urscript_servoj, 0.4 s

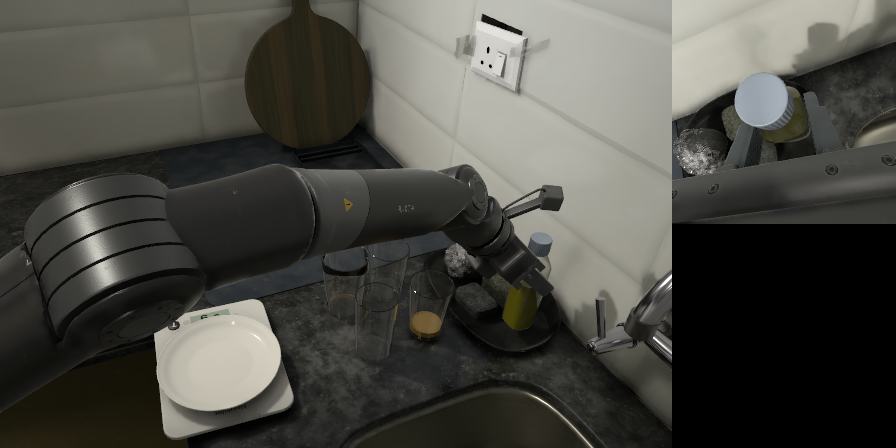R joints 106 52 38 68 -65 33 -130, 86 -866 969, -6 -70 -71, -100 10 -1, 42. Camera -364 -365 1488, 75 -32 -58, -38 -92 1
servoj([1.8502, 0.9028, 0.6606, 1.1908, -1.1375, 0.5810, -2.2691])
rq_move(159)

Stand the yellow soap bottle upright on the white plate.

servoj([1.8695, 0.8525, 0.7021, 1.1786, -1.0759, 0.6383, -2.3352])
rq_move(178)
